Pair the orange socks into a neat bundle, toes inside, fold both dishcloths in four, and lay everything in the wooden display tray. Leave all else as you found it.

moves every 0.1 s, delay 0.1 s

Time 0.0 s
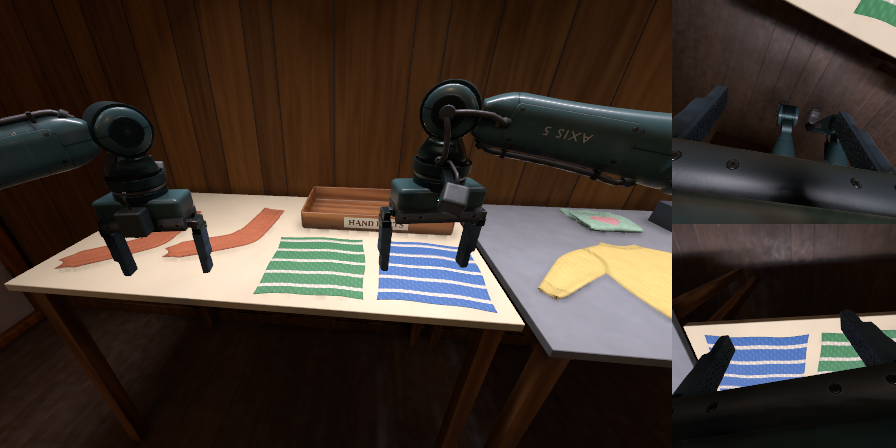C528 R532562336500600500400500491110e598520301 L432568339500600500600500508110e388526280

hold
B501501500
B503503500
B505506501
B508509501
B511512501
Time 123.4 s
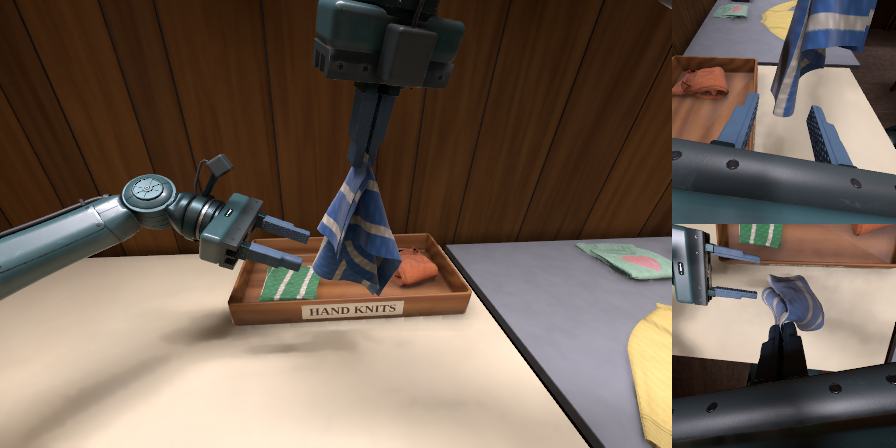C528 R506520324486597521594506535002e581495294 L489557336594535497492513401051e387552283

L520507500e509497509
L512504499e505497505
Le501499501
L500500500
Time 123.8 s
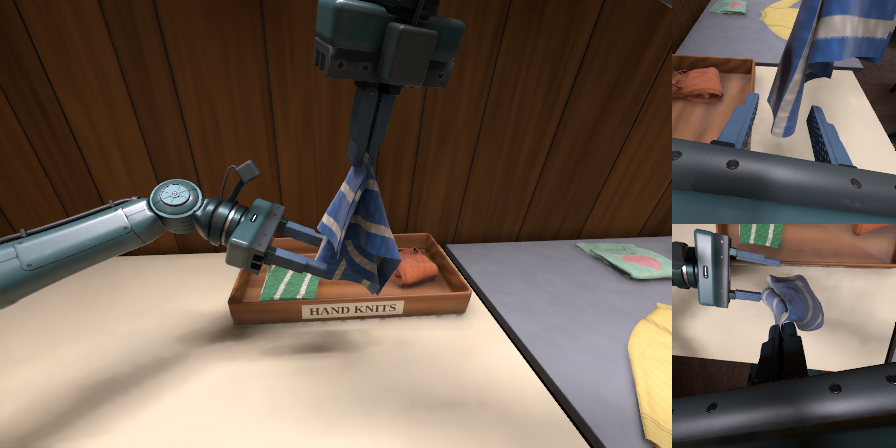C528 R506520324486597521594506535002e581495294 L496558336593536497493511401051e391551287

L500501500500500500460
L500500500500500500460
L500500500500500500460
L500500500500500500461
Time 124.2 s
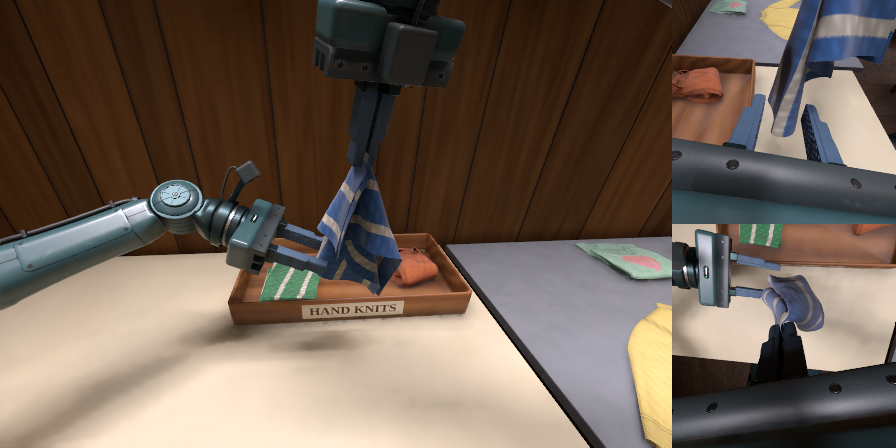C528 R506520324486597521594506535002e581495294 L496559336593536497493511401034e391551287

hold
hold
hold
hold
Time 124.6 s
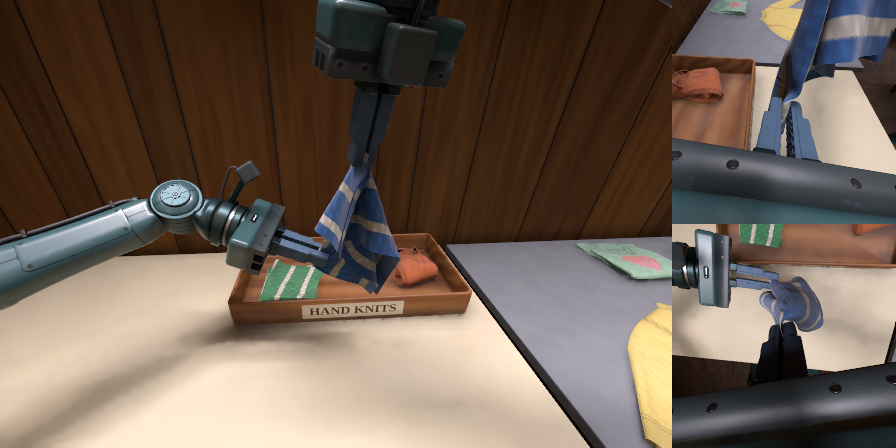C528 R506520324486597521594506535002e581495294 L496559336593536497493511401003e391551287

hold
hold
hold
hold
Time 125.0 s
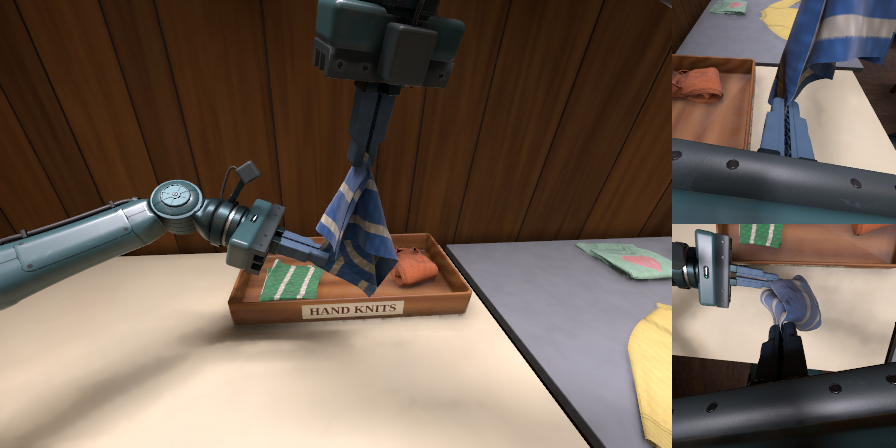C528 R506520324486597521594506535002e581495294 L496559336593536497493511401003e391551287

hold
hold
hold
hold
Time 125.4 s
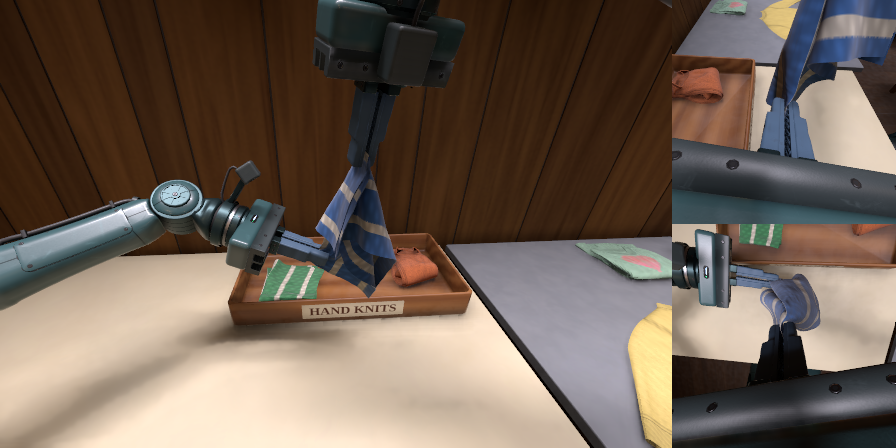C528 R506520324486597521594506535002e581495294 L496559336593536497493511401003e391551287

hold
hold
hold
hold
R501509496499490498500 L488506495500499508500
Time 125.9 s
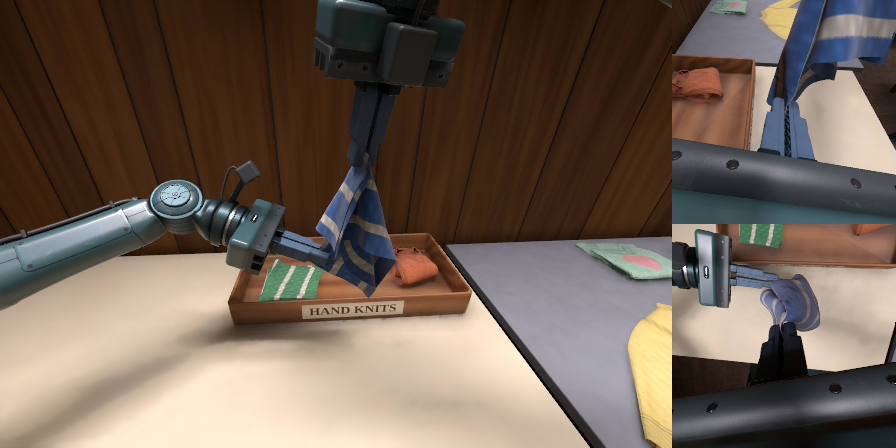C528 R506520324486597521594506535002e581495294 L496559336593536497493511401003e391551287

R502518492498479496500 L475511489499497517500
R503522491498475495500 L470512486498497520500
R503523491498475495500 L471512485498497520500
R502524492498475495500 L472511485498497520500
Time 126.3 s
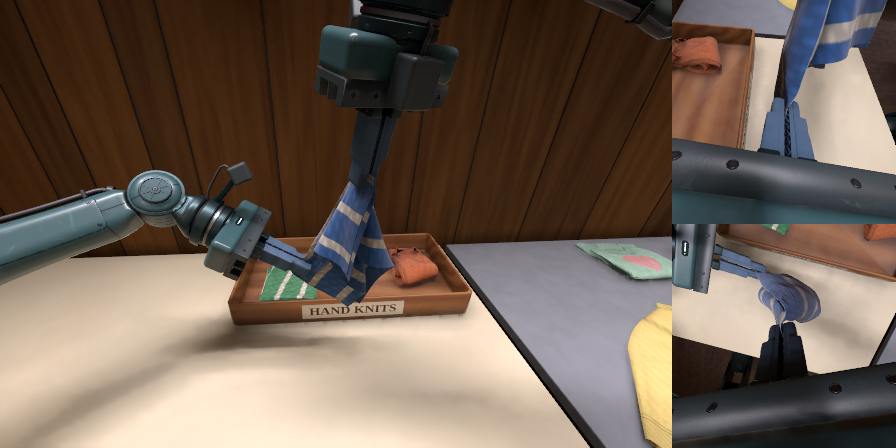C528 R506526322486598515583503556002e583499296 L488562332585553500494508401003e387545282

R501526492498475495500 L473509485499497521500e493475489
R500527492499476495500 L474507484498497520500
R500528492499475495500 L474506484498497520500
R499529493498475495500e499512508 L475506484498498520500
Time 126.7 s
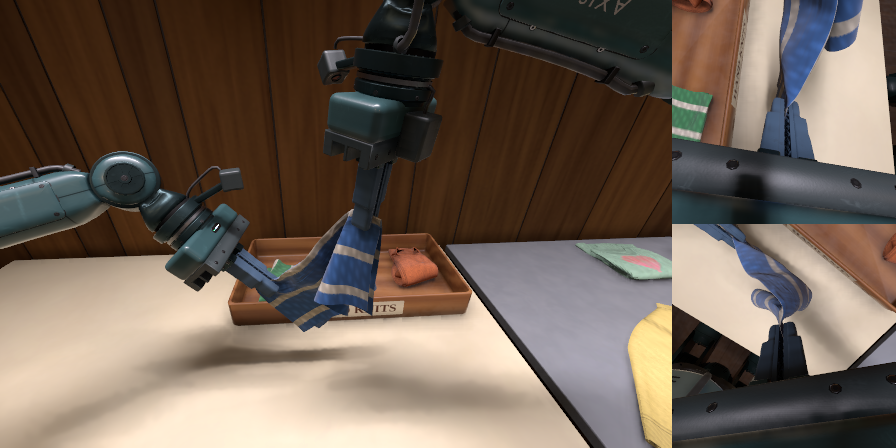C528 R507537318489599508557499582002e584506301 L476567325565576502498505400003e383536277

R498530494498475495500 L476505484498497521500
R496531493498476496500 L478504483498497520500
R495532493498476496500 L479503482498497520500
R494533494499476495500 L480502483498497520500
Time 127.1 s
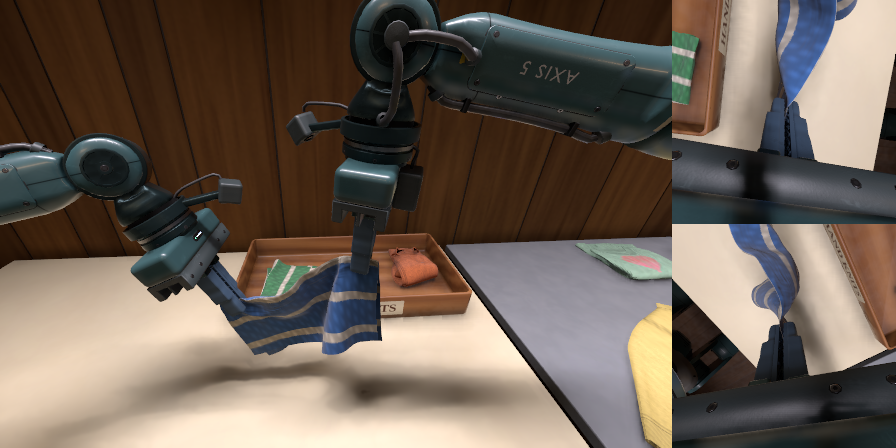C528 R506550315495600503523499597002e583512305 L466569318540592502502502400003e383529275

R493533494499477495500 L482501483499497520500
R491533494499486497500 L484501482498497520500e510480503
R491532495 L485500484498497519500
R494520496 L491500490499499512500
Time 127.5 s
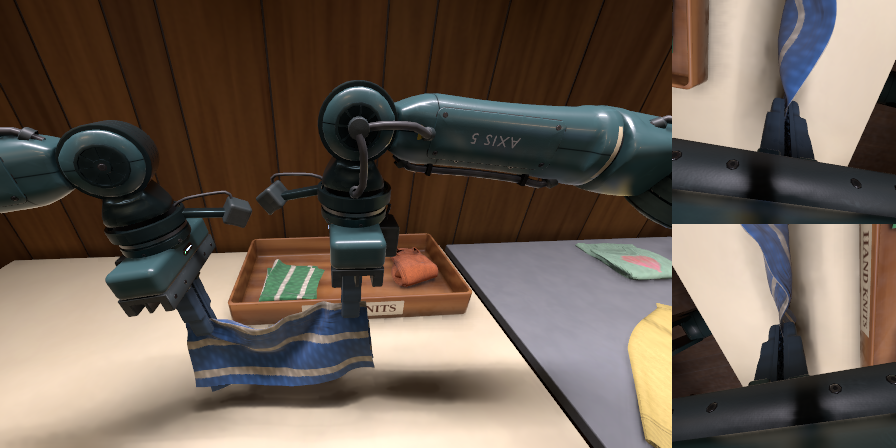C528 R503564313501600500493500600002e578518309 L458570311511599501506500400003e386522276

R498506499500500501500
R500500500
hold
hold
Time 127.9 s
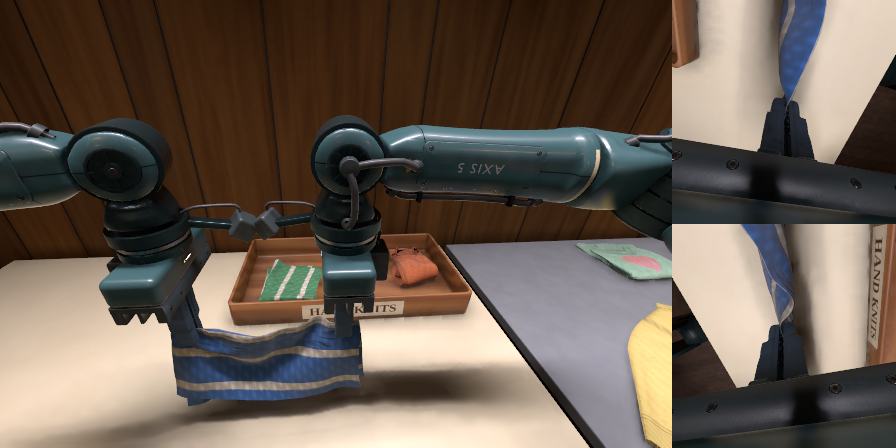C528 R502570312500600500492500600002e577521310 L456570308500600500507500400003e388519276

hold
hold
hold
hold
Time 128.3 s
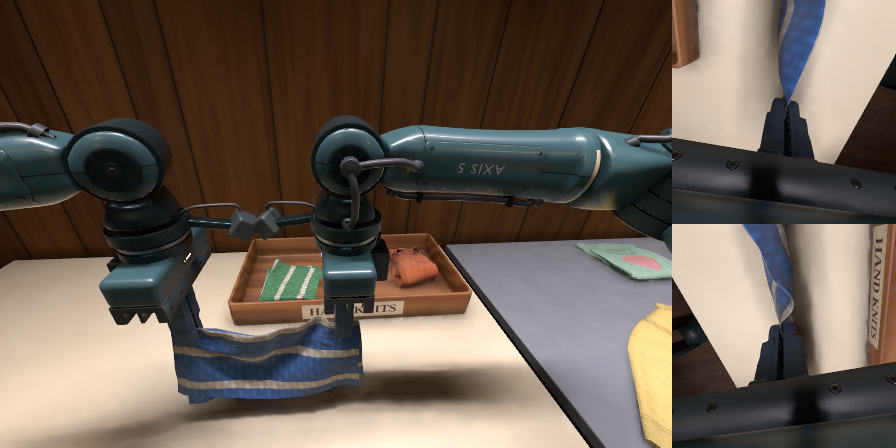C528 R502570312500600500492500600002e577521310 L456570308500600500507500400003e388519276

hold
hold
hold
hold
